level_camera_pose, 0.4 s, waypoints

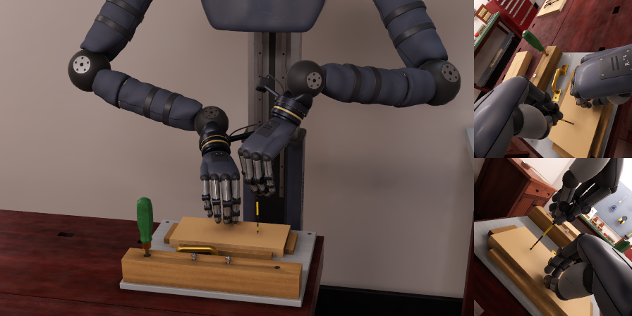R -17 615 1288, 6 92 -38, 14 -38 -91, 1, tips 15 39 124, 21 55 125, 4 55 125, -12 56 122, -27 58 110. L 35 538 1255, 0 100 1, 78 -1 63, 0, tips 12 -48 121, 21 -47 124, 2 -48 124, -13 -46 121, -28 -49 109. Base. Camera 652, 0 36 93, 100 1 0
R496654572506592462514462409001t500500500i500500500m500500500r500500500l500500500 L509635564500600501578499563000t500500500i500500500m500500500r500500500l500500500 B500500500

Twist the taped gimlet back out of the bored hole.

R495656572506593463514462408011t501489503m500499500l500501500 L507635563500600500495500600000t510470482i498521488m503512493r500501500
